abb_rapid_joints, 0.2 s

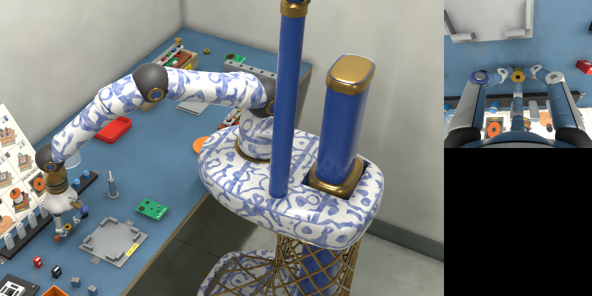R joints -53 61 -9 70 11 50 -14, 447 432 34, -1 0 -100, 56 83 0, 20, tips 0 -18 146, 16 9 146, -15 8 147. Torso joints 579. Base. Camera -479 1219 1275, 37 -67 -64, -87 -48 0
MoveAbsJ [-53.1,61.5,-9.1,69.8,10.9,49.7,-14.2], vmax, fine, tool0;
g_MoveTo 19.9;
Set_thumb [0.0,-18.2,146.2];
Set_index [15.9,8.7,146.3];
Set_middle [-15.3,8.4,146.6];
Set_torso [578.7];
Set_base [0.0,0.0,0.0];

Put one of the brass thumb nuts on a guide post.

MoveAbsJ [-52.3,53.4,-9.5,77.4,10.3,50.2,-17.1], vmax, fine, tool0;
g_MoveTo 5.0;
Set_thumb [0.0,-8.3,142.0];
Set_index [1.9,0.9,138.9];
Set_middle [-0.8,0.4,139.0];
Set_base [-0.1,0.1,0.0];
